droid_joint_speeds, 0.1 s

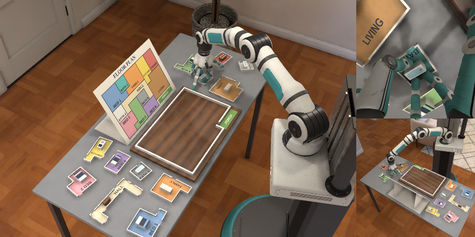R joints 51 66 56 0 58 -18, 500 -546 27, 0 0 -100, 84 -55 0, 29, tips 0 -23 147, 113 -36 129, 13 18 146, -13 18 146, -113 -37 129. Torso joints 684. Base. Camera 359 1071 1505, 11 -66 -75, -99 -17 0

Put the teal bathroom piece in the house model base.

[0.00, 0.00, 0.00, 0.00, 0.00, 0.00, 0.87, 0.000, 0.017, 0.000, 0.000, 0.000, 0.000, -0.015, -0.015, 0.000, 0.010, -0.015, 0.000, 0.000, 0.000, 0.000, 0.000, 0.000, 0.000, 0.00]
